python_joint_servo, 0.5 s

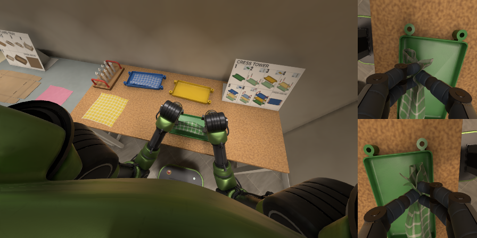R joints -30 -6 136 -19 -94 -157, 401 -81 124, 0 0 -100, -100 2 0, 0, tips 0 -5 145, 12 8 147, -12 8 148. L joints -25 -6 137 -16 -94 -161, 409 103 125, 0 0 -100, 100 1 0, 0, tips 0 6 145, 12 -5 146, -12 -5 147. Torso joints 638. Base. Camera 94 14 775, 45 10 -89, 22 -97 0
right.servo_j([-0.518, -0.099, 2.379, -0.338, -1.646, -2.742])
right.gripper.move(0.000)
right.move_thumb(0.000, -0.005, 0.145)
right.move_index(0.012, 0.008, 0.147)
right.move_middle(-0.012, 0.008, 0.148)
left.servo_j([-0.430, -0.103, 2.387, -0.275, -1.632, -2.815])
left.gripper.move(0.000)
left.move_thumb(0.000, 0.006, 0.145)
left.move_index(0.012, -0.005, 0.146)
left.move_middle(-0.012, -0.005, 0.147)
torso.move(0.638)
base.move(0.000, 0.000, 0.000)

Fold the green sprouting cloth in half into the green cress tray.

right.servo_j([-0.522, -0.141, 2.348, -0.340, -1.580, -2.715])
right.move_thumb(0.000, 0.027, 0.122)
right.move_index(0.012, -0.018, 0.132)
right.move_middle(-0.012, -0.021, 0.131)
left.servo_j([-0.429, -0.141, 2.355, -0.274, -1.564, -2.797])
left.move_thumb(0.000, -0.025, 0.124)
left.move_index(0.012, 0.019, 0.132)
left.move_middle(-0.012, 0.022, 0.131)
